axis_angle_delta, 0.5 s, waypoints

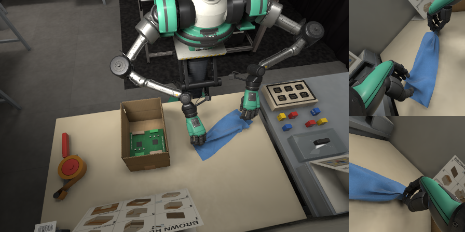R 530 -120 841, 24 4 -97, 95 21 24, 0, tips 17 45 122, 22 59 125, 5 58 125, -12 53 121, -27 56 109. L 434 121 874, 0 1 -100, -97 24 0, 31, tips 15 -24 124, 21 -70 125, 4 -71 125, -13 -71 122, -27 -74 109. Base. Camera 886 -307 1711, -50 9 -86, 17 99 0

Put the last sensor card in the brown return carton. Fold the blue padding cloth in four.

right position: 0.1 0.0 0.0; rotation: -0.10 0.45 0.89 5.2; thumb: 0.3 3.0 -1.8; index: -0.2 -2.1 -0.9; middle: 0.0 -1.0 -0.4; ring: 0.0 0.0 0.0; little: 0.0 0.0 0.0
left position: -2.0 -0.9 -0.5; rotation: 0.01 0.00 1.00 18.7; gripper: 2.5; thumb: 0.0 -0.6 0.0; index: 0.0 0.3 0.0; middle: 0.0 0.2 0.0; ring: 0.0 0.1 0.0; little: 0.0 0.2 0.0
base: 0.0 0.0 0.0
